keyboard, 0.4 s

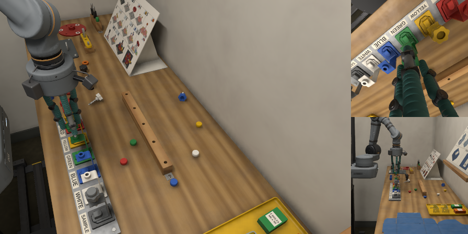R -267 515 501, 0 100 1, -54 0 84, 32. Base. Camera 672, 3 69 73, 100 -4 0

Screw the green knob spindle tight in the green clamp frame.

> e28 z15
